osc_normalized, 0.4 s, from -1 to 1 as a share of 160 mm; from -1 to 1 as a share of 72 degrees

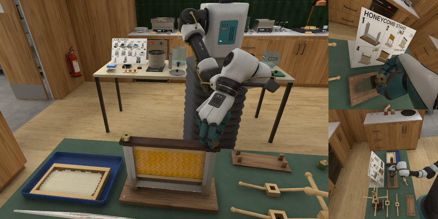R 604 -220 249, 0 1 -100, 61 -79 -1, 22, tips 14 29 124, 24 66 125, 6 65 124, -10 41 57, -22 41 52. Base. Camera 1013 -395 599, -86 7 -50, 9 100 -2

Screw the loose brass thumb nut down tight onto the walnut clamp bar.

[0.004, 0.002, -0.004, 0.001, -0.001, -0.221, 0.51, -0.035, -0.144, 0.043, 0.010, 0.070, 0.017, 0.000, 0.056, 0.018, 0.000, 0.000, 0.000, 0.000, 0.000, 0.000, 0.000, 0.000, 0.000]
